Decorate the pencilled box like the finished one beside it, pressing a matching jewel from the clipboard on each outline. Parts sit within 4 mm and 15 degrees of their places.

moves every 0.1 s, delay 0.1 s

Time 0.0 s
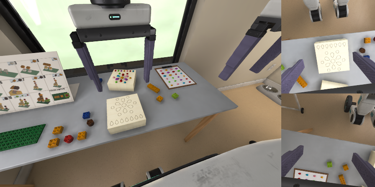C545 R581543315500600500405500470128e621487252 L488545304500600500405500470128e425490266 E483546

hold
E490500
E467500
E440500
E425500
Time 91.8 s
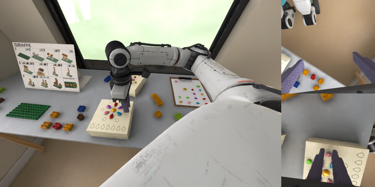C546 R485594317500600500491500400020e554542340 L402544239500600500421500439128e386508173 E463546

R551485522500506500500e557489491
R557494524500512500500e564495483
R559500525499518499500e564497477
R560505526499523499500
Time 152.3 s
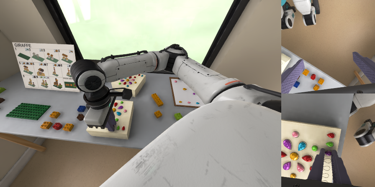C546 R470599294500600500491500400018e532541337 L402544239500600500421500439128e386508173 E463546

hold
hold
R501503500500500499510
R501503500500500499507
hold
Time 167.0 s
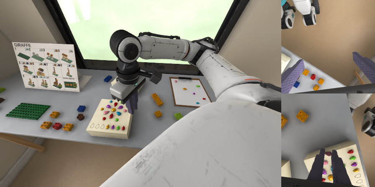C546 R489587307501600500451501413018e558536340 L402544239500600500421500439128e386507173 E463546

R443504479500478501500e440490493
R447507480500480502500
R454510483500482502500
R468511488500487501500
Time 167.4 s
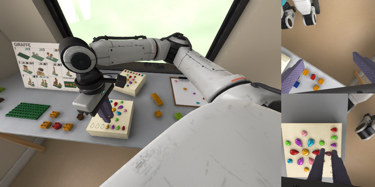C546 R466589298501600500480500402018e531532337 L402543239500600500421500439128e386507173 E463546

R483511494500491501500
R493507498
hold
hold
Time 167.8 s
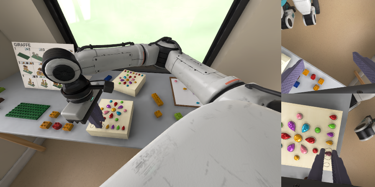C546 R459593295500600500491500400018e522534334 L402543239500600500421500439128e386507173 E463546

hold
R501507501
R501513501
R500514500
R500511500
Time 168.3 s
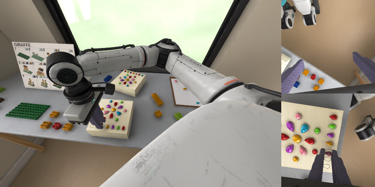C546 R459595295500600500491500400018e523536334 L402543239500600500421500439128e386507173 E463546

R500508500
R500505500
R500503500
hold
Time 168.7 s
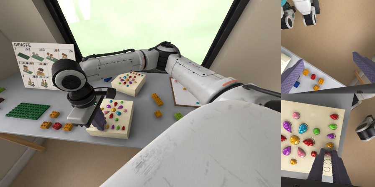C546 R459599295500600500491500400018e523538334 L402543239500600500421500439128e386507173 E463546

hold
R500503500500500500510
R500503500500500500507
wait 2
R500498499
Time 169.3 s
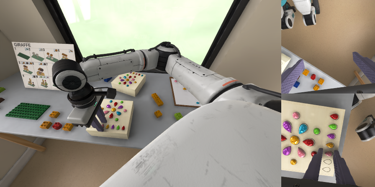C546 R459599296500600500491500400028e523538334 L402543239500600500421500439128e386507173 E463546

R500492500
R507482503
R521475508
R537477513500502500500
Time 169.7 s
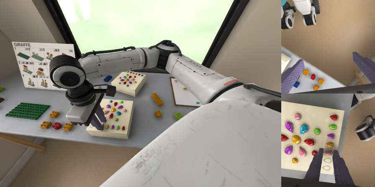C546 R460595296500600500491500400025e524536335 L402543239500600500421500439128e386507173 E463546

R549484518500505500503
R556492521500509499500e559497510
R558496521499514499500e565497505
R559498521499518499500
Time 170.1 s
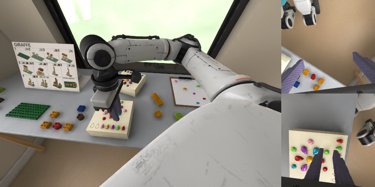C546 R479588303499600500484500401028e544534339 L402543239500600500421500439128e386507173 E463546

R559500521500520499500
R559502521500520499500
R559503521500520499500
R559504521500520499500
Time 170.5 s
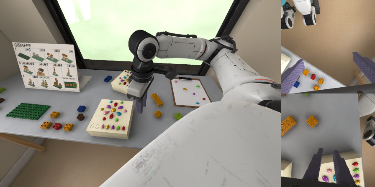C546 R505588313499600500457500410028e575534336 L402544239500600500421500439128e386508173 E463546

R559504521500520499500
R558505521499520499500
R558505521500520499500
R558506522500520499500
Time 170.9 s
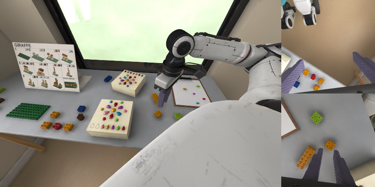C546 R530590322499600500432499427028e605535319 L402544239500600500421500439128e386508173 E463546

R558507522500520499500e537498449
R558508521500520499500e529500451
R557508521501520499500
R557509521501520499500
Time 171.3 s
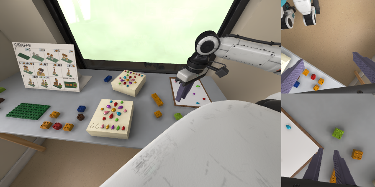C546 R556593331499600499413499450028e622533296 L402544239500600500421500439128e386508173 E463546

R558510521500520499500
R557512521500520500500e507499475
R557513521500520499500e505502482
R554515520501519499500
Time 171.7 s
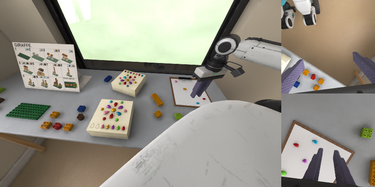C546 R581597341499600499402499479028e627532282 L402544239500600500421500439128e386508173 E463546

R547517518501518499500
R536516514501514499500
R521514509500509499500
R509510504500505499500
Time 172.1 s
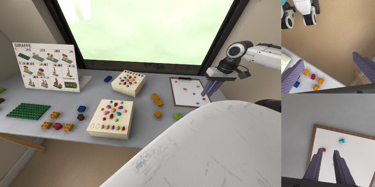C546 R601604348499600500400499505028e628532278 L402544239500600500421500439128e386508173 E463546

hold
hold
R500500500
hold
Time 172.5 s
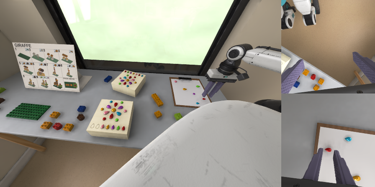C546 R603607349500600500400500509028e628532279 L402544239500600500421500439128e386508173 E463546

R500505500
R499513500
R499517501
R500515501
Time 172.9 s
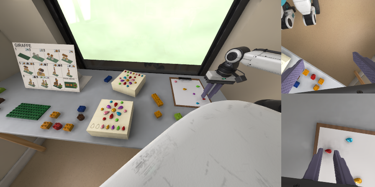C546 R603610349500600500400500509028e628532279 L402544239500600500421500439128e386508173 E463546

R500510500
R500505500
R500502500
hold
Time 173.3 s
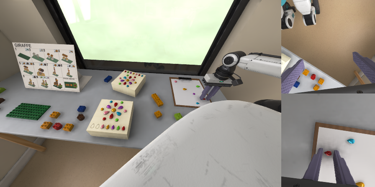C546 R603614349500600500400500509028e628532280 L402544239500600500421500439128e386508173 E463546

hold
R500499500500501500472
Re501505498
R500500500
hold
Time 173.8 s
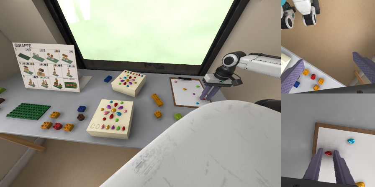C546 R603614349500600500401500510027e628533280 L402544239500600500421500439128e386508173 E463546

hold
hold
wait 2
R500493500
R497484499501499501500
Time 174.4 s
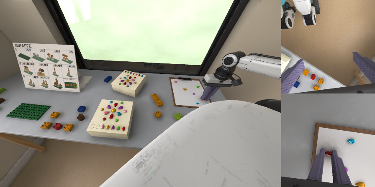C546 R603614349500600500401500510018e628533280 L402545239500600500421500439128e386508173 E463546

R486474495500497500500
R472468490500493500500
R458470485500489500500
R448475482499485500500
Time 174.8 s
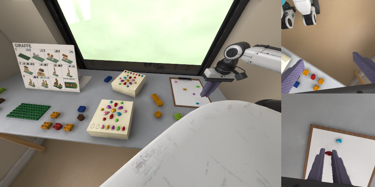C546 R595603346500600501400500503018e628532278 L402545239500600500421500439128e386508173 E463546

R443481480499483500500e495503519
R441485479499482501500e494506523
R441487479499482501500e490505531
R440489480499482501500e486502538
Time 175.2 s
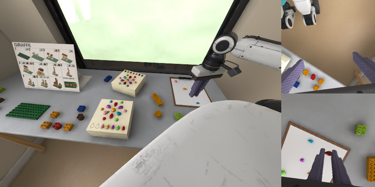C546 R570593337500600501403501477018e626532285 L402544239500600500421500439128e386508173 E463546

R439491480499482501500e480503545
R439492479499482500500
R440493479500482500500
R440495479500481501500
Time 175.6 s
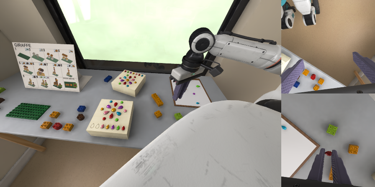C546 R544590328501600500413501451018e617534305 L402544239500600500421500439128e386508173 E463546

R440496479499481501500
R439496479499482501500
R439497479500482501500e435499541 Le500500500
R439497479500482501500e431497534
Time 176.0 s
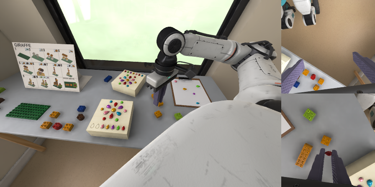C546 R518588319501600500429500429018e594535328 L402544239500600500421500439128e386508173 E463546

R439498479500482501500e429498525
R439500479499482501500e429499517
R439500479500481501500e429498509
R439501479500481501500
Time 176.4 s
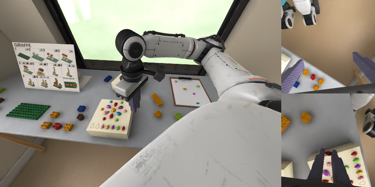C546 R492587310501600500451500413018e562534339 L402544239500600500421500439128e386508173 E463546

R439503479500482501500
R440505480500482501500
R444507481500483502500
R451509484500485502500
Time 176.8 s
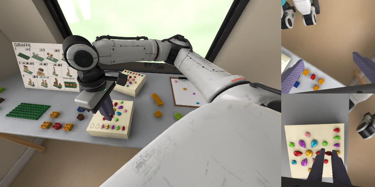C546 R466589300501600500477500403018e532534337 L402544239500600500421500439128e386507173 E463546

R467511490500489501500
R481511495500493501500
R492507499
hold
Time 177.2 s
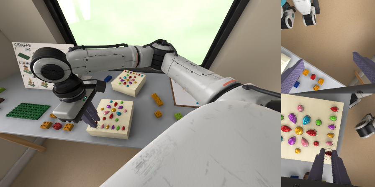C546 R453593296500600500491500400018e518536332 L402544239500600500421500439128e386507173 E463546

hold
hold
R500507500
R500513500
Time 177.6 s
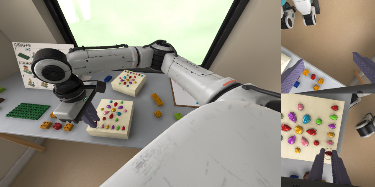C546 R453593296500600500491500400018e518536332 L402544239500600500421500439128e386508173 E463546

R500514500
R500510500e502501501
R500507500
R500505500
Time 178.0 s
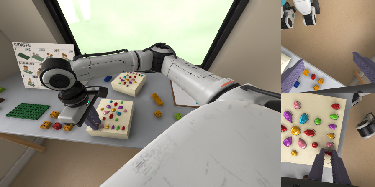C546 R453598296500600500491500400018e518538332 L402544239500600500421500439128e386507173 E463546

R500503500
hold
hold
R500503500500500500510
R500503500500500500507
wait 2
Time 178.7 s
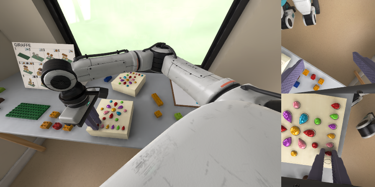C546 R453599296500600500491500400021e518538332 L402543239500600500421500439128e386507173 E463546

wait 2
R500498500
R500491500
R508482503
R523475507
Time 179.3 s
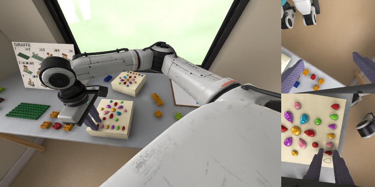C546 R453596296500600500491500400025e518537332 L402543239500600500421500439128e386507173 E463546

R539477513500502500503
R551484517500505500500
R558491518500510499500
R560496519499516499500
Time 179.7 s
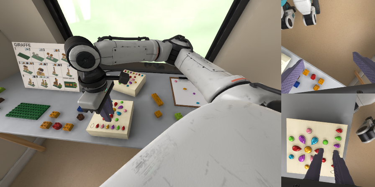C546 R471588302499600500486500401028e533534337 L402543239500600500421500439128e386507173 E463546

R561499519499520499500e568499503
R561501519500522499500
R561502519500522499500
R561504519499522499500
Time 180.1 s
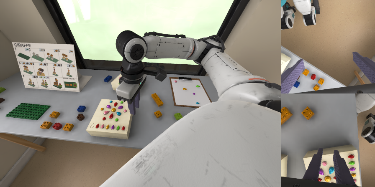C546 R497588310499600500458500409028e562534339 L402544239500600500421500439128e386508173 E463546

R561505520499523499500
R561506519500523499500
R560506519500523499500
R560507519500522499500
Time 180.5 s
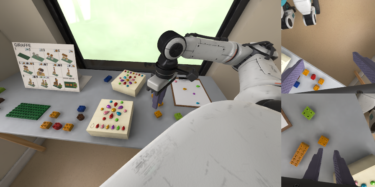C546 R524590319499600500430499429028e595535327 L402544239500600500421500439128e386508173 E463546

R560508519500522499500
R560509519500522499500
R560509519500522499500e532495446
R559510519500522499500e525499450
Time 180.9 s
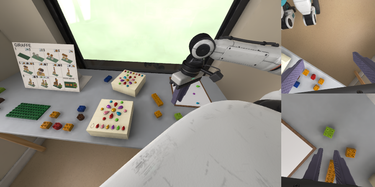C546 R550593327499600500410499456028e618533303 L402544239500600500421500439128e386508173 E463546

R558512519500522499500
R559514519500522499500
R556516518501521499500
R550517516501519499500e505498478
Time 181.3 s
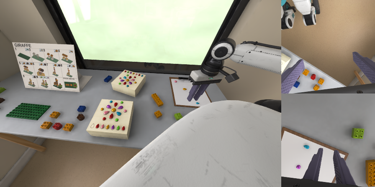C546 R575599336499600499401499488028e627531283 L402544239500600500421500439128e386508173 E463546

R538517512500516499500e503500487
R522515508500511499500e501501496
R510510503501506499500
R502504501
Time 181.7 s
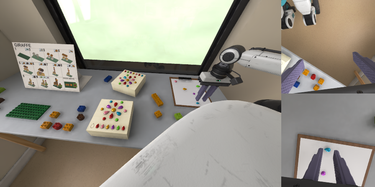C546 R589606340500600499400500509028e628531277 L402544239500600500421500439128e386508173 E463546

R500501500
R500500501500500500500
hold
hold
